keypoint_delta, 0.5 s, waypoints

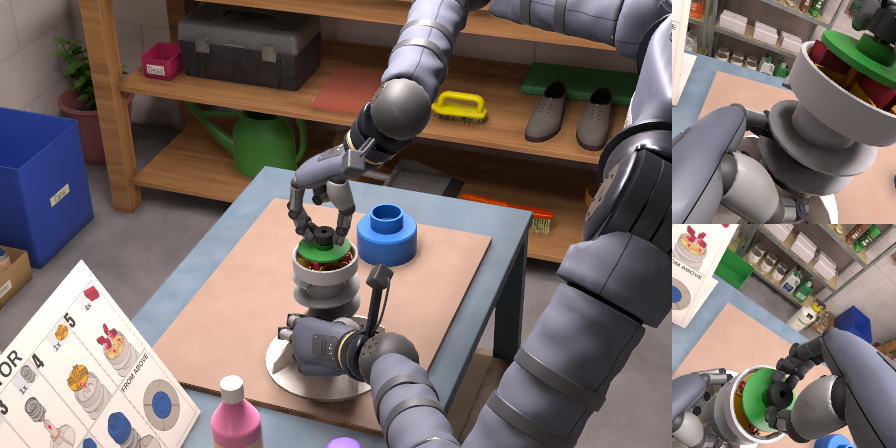R -46 813 1235, -1 100 0, -91 0 42, 23, tips 14 26 125, 24 64 125, 6 64 125, -10 42 56, -22 42 51. L -44 967 1229, 13 53 84, 99 0 -15, 59, tips 16 -11 124, 23 -85 125, 6 -85 125, -10 -43 56, -22 -42 51. Base. Camera 1040, -2 54 84, 100 4 0

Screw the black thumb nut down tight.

R499501500513499546492500457t501495499i500508500m500507500r500499508l501497504 L500501500486500502515500498t502468493i498518498m499517496r500500500l500500500 B500500500
